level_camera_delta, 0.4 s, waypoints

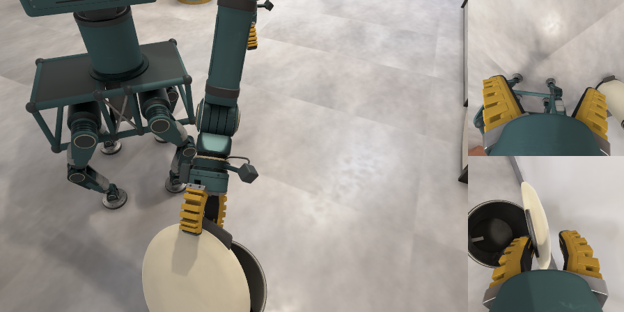R -57 487 286, -14 63 -76, -48 -71 -51, 42. L 38 505 1016, 0 100 0, 31 0 -95, 87. Camera 1055, 0 73 68, 100 0 0

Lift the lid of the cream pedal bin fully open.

R460470440513514502498 L500499500500500500501
